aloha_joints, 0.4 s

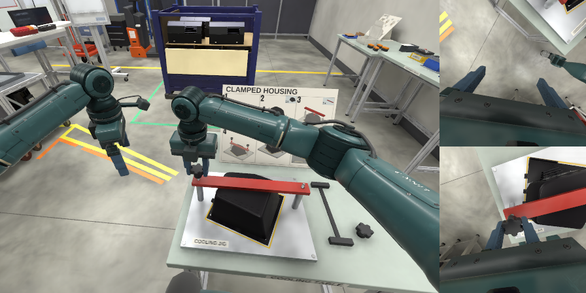R joints 75 10 -75 75 72 -98 -101, 508 -9 154, 1 -1 -100, -29 -96 1, 37. L joints 74 29 -62 77 71 -106 142, 550 183 199, 0 -1 -100, -99 -17 0, 110. Torso joints 475. Base. Head -9 40. Camera 114 -13 563, 76 -12 -64, -15 -99 0
[1.286, 0.509, -1.075, 1.351, 1.243, -1.842, 2.472, 1.00, 1.309, 0.169, -1.303, 1.311, 1.249, -1.716, -1.764, 0.33, 0.475, 0.000, 0.000, 0.000, -0.151, 0.690]

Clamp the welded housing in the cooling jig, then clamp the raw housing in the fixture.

[1.286, 0.509, -1.075, 1.352, 1.243, -1.842, 2.472, 1.00, 1.306, 0.166, -1.311, 1.305, 1.233, -1.705, -1.768, 0.24, 0.475, 0.000, 0.000, 0.000, -0.152, 0.690]
